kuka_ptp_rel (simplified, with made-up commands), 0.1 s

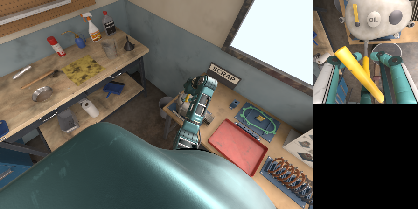R joints -21 28 90 27 -83 153, 520 243 242, -4 11 -99, -56 -83 -7, 23, tips 0 -20 152, 18 10 153, -17 10 153. Torso joints 841. Base. Camera 77 50 900, 36 37 -86, 72 -69 0

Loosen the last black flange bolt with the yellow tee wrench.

GRIP(12.4)
SET_thumb({thumb_x 0.0, thumb_y -6.6, thumb_z 3.0})
SET_index({index_x 7.6, index_y 4.2, index_z 5.1})
SET_middle({middle_x -8.0, middle_y 5.0, middle_z 5.0})
